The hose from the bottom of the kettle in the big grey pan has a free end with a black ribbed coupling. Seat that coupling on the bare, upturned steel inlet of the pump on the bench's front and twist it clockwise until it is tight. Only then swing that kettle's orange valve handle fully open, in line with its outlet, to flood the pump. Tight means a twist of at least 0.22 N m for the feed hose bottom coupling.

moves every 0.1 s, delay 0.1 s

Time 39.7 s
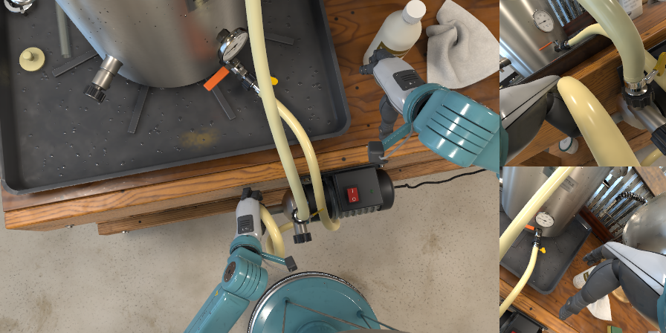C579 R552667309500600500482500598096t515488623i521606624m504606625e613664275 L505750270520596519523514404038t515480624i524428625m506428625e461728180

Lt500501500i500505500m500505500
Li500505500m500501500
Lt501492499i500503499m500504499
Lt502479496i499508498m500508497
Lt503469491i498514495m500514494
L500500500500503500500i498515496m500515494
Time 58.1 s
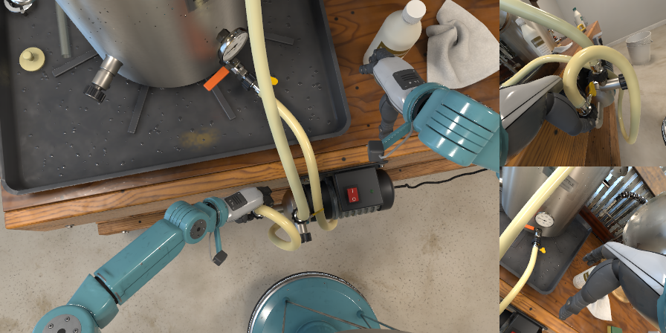C579 R552667309500600500482500598096t515488623i521606624m504606625e613664275 L504750271526596489425513435031t515475624i524429626m505430625e429677213

hold
hold
hold
hold
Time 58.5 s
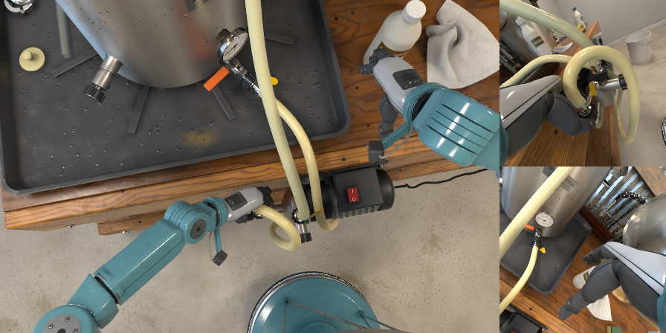C579 R552667309500600500482500598096t515488623i521606624m504606625e613664275 L504750271526596489425513435031t515475624i524429626m505430625e429677213

hold
hold
hold
hold
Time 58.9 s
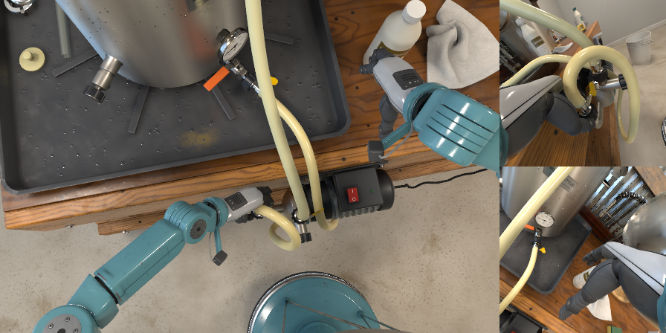C579 R552667309500600500482500598096t515488623i521606624m504606625e613664275 L504750271526596489425513435031t515475624i524429626m505430625e429677213

hold
L500500497499495501500
L500500497499490501500e498486502
L500500497499487501500
L501500496499485500500e497495496
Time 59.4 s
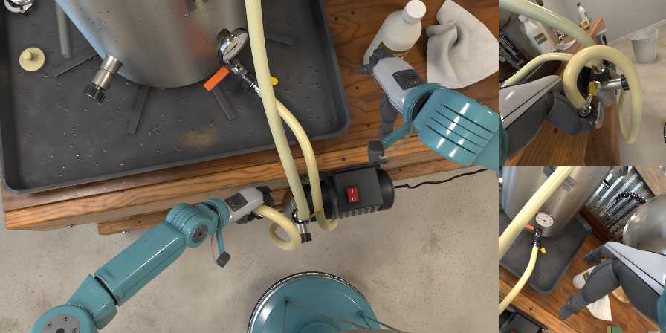C579 R552667309500600500482500598096t515488623i521606624m504606625e613664275 L504750271526596491431512428031t515475624i524429626m505430625e429673214

L502500496499484500500e495512487
L502500497499483500500
L502499497499483500500
L502499498500483501500
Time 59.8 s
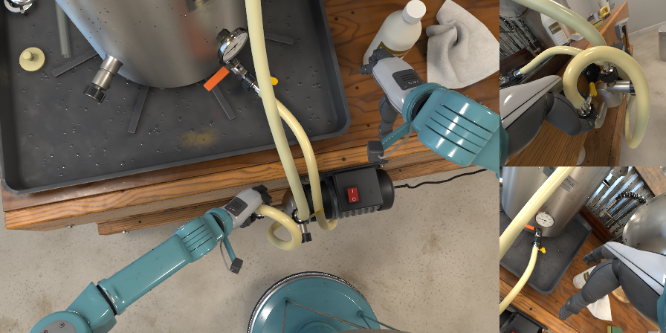C579 R552667309500600500482500598096t515488623i521606624m504606625e613664275 L504750270527596496450511414031t514475624i524429626m505430626e427679208

L503500498500483501500
L503499498500483500500
L503499499500485500500
L503499499500488500500t510472491i497518495
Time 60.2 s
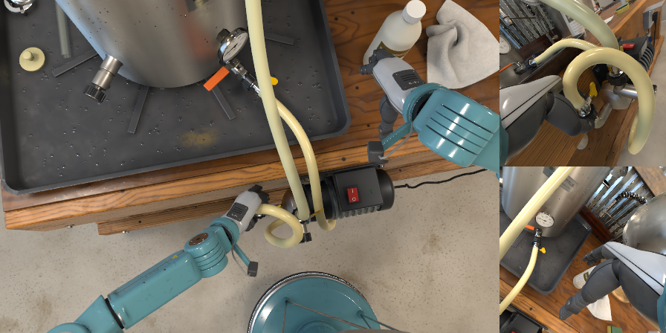C579 R552667309500600500482500598096t515488623i521606624m504606625e613664275 L505750270527596502472510405031t513476624i524430625m505430626e428687204

L503499499500493500500
L502499500500497500500
hold
Lt511471490
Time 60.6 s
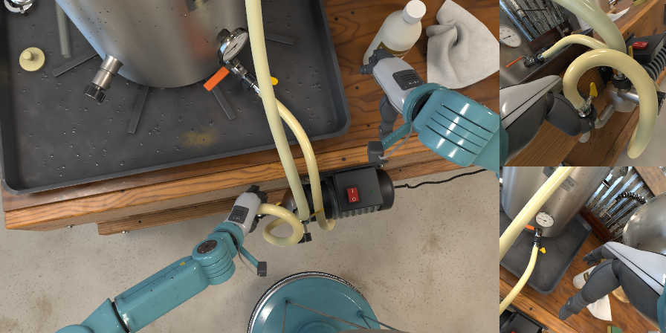C579 R552667309500600500482500598096t515488623i521606624m504606625e613664275 L505750270526596504480510403031t513476624i523430625m505430626e429688204

hold
L502499499500497500500
L503500499499492499500
L503500499499487499500
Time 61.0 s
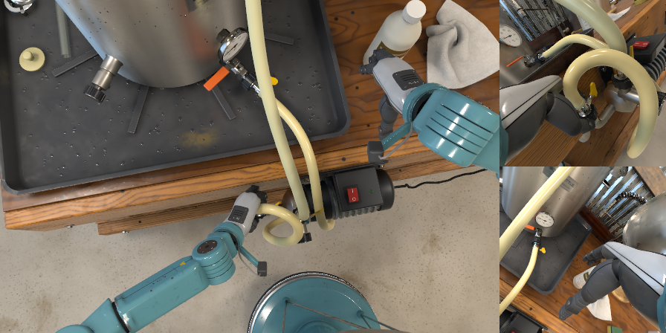C579 R552667309500600500482500598096t515488623i521606624m504606625e613664275 L505750270526596505483510402031t514476624i523430625m505431625e429689203

L503500499498483499500
L503500499498481499500
L503501499498481500500e511513507
L503501499498481500500t512470490
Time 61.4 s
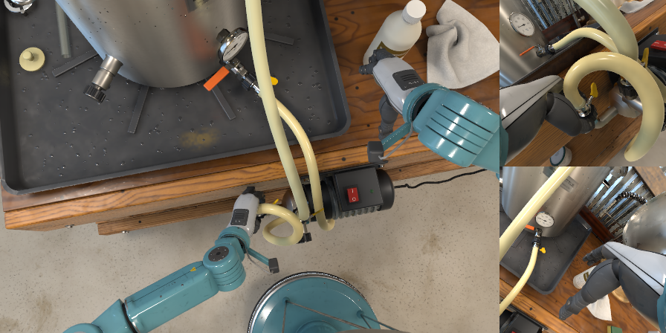C579 R552667309500600500482500598096t515488623i521606624m504606625e613664275 L505750270526596509507507400030t512476624i524431625m505431625e432695204

L503501500497480499500
L504501500497480499500
L504501500497480500500t514470490
L504501500498481500500
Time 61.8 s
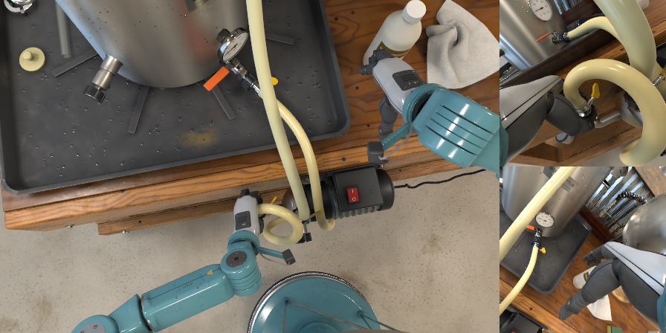C579 R552667309500600500482500598096t515488623i521606624m504606625e613664275 L505750270524596512533504406030t511476624i524431625m505431625e438700207

L503502500498483500500
L503502500498486501500
Lt516470489
L503502501499496500500
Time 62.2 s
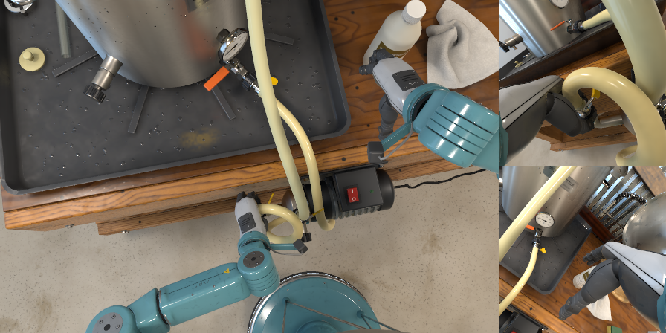C579 R552667309500600500482500598096t515488623i521606624m504606625e613664275 L505750270520597515552502415030t511476624i524431625m505431625e442705210

Le502500504
Lt517469489
hold
L503502500499497500500
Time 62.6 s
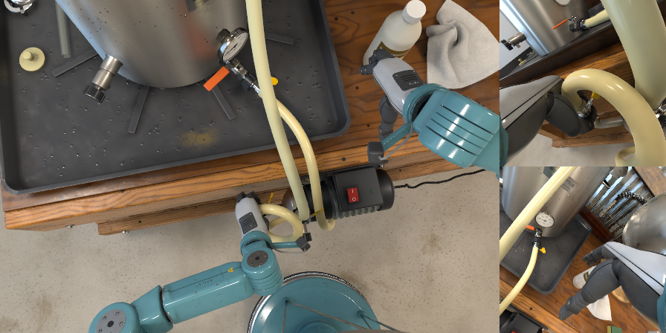C579 R552667309500600500482500598096t515488623i521606624m504606625e613664275 L505750270520597515553502415030t511477624i524431625m505431625e442704211

L503502500499493499500t518469489
L503503501499490499500
L503503501499490499500
L503503501499492499500
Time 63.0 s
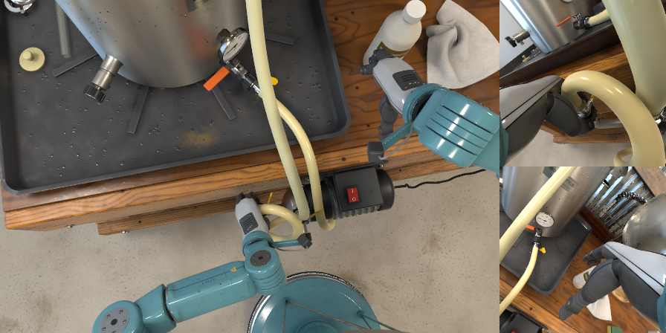C579 R552667309500600500482500598096t515488623i521606624m504606625e613664275 L505750271519597516560502420031t512477624i524431625m505431625e445706212

hold
L503503501499498500500
Lt496475491i498511496
Lt490482494i499512497m500519494
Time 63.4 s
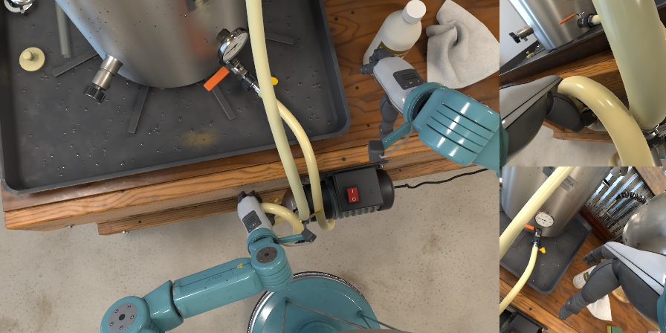C579 R552667309500600500482500598096t515488623i521606624m504606625e613664275 L506750272519597518563502423014t530463620i523437624m506430625e447707213

hold
L496502494497499501500t491481493i499512496
L496503494496501501500t492479492i498512496m498521493
L495504494495503501500
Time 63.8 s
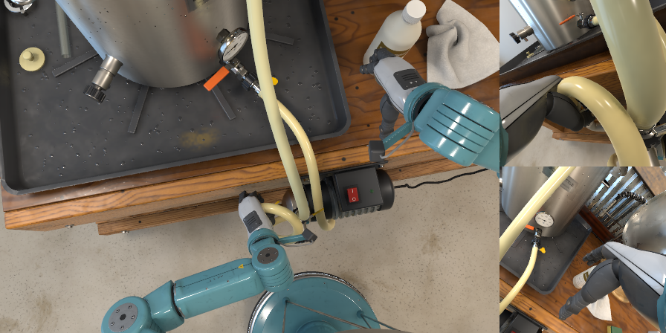C579 R552667309500600500482500598096t515488623i521606624m504606625e613664275 L507750272520596518563502422015t527464622i524439625m508429626e446707212

L494505493495507501500
L494505493496510501500
L494505493496513501500
L493505494496515501500i497512496m499523492
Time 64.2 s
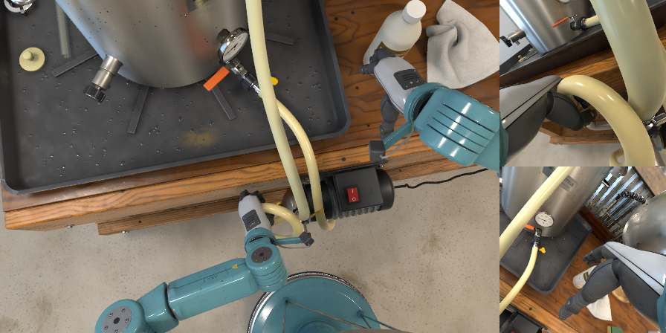C579 R552667309500600500482500598096t515488623i521606624m504606625e613664275 L507750272522596514552500415014t527463621i524439624m506429626e443704211

L493505494497517501500e482484492
L492505494497518501500
L492505495497518501500
L491505495498518501500
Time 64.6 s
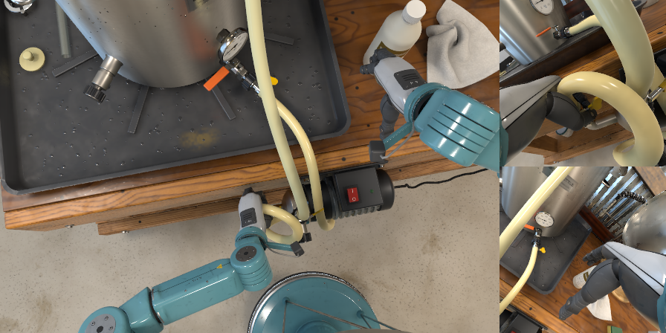C579 R552667309500600500482500598096t515488623i521606624m504606625e613664275 L507750271525596508528500404014t527463621i524439625m506430626e437699208

L491506496498518501500
L491505497497517501500
L490505497497515501500
L490505498498512501500
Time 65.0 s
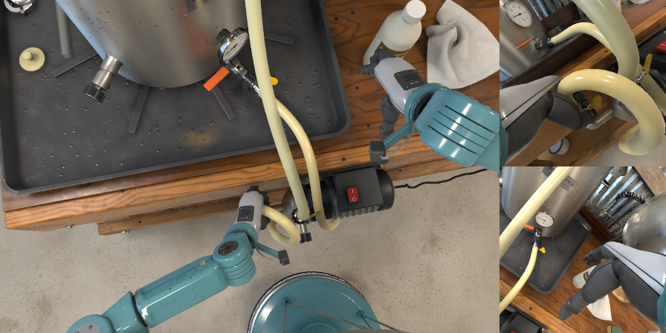C579 R552667309500600500482500598096t515488623i521606624m504606625e613664275 L508750271527596500502500400013t527463621i523440625m506430627e433694206

L490505498498506501500
hold
hold
hold
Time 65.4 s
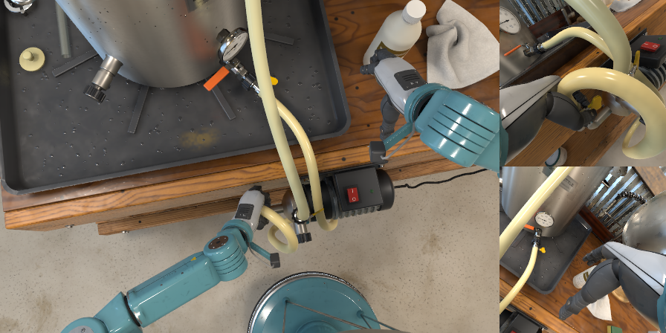C579 R552667309500600500482500598096t515488623i521606624m504606625e613664275 L508750270527596498493500400013t527463621i523440625m506430627e432692206

hold
hold
hold
hold
